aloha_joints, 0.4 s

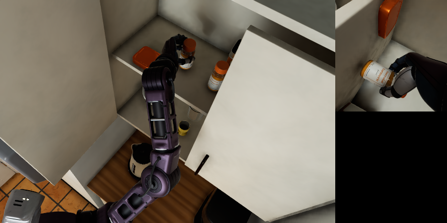R joints -10 141 39 57 92 -63 -49, 477 -471 1789, 34 -89 -32, 93 36 0, 37, tips 13 12 105, 18 62 106, 3 61 105, -11 56 102, -23 59 92. Torso joints 927. Camera -51 -267 2359, 49 -17 -86, -17 -98 9
[-0.177, 2.461, 0.676, 0.987, 1.597, -1.099, -0.851, 0.45, 0.013, 0.012, 0.105, 0.018, 0.062, 0.106, 0.003, 0.061, 0.105, -0.011, 0.056, 0.102, -0.023, 0.059, 0.092, 0.927]

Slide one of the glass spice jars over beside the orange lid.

[-0.438, 2.562, 0.823, 0.659, 1.718, -1.007, -1.065, 0.27, 0.012, 0.031, 0.101, 0.017, 0.051, 0.103, 0.003, 0.056, 0.104, -0.010, 0.054, 0.102, -0.023, 0.059, 0.092, 0.926]
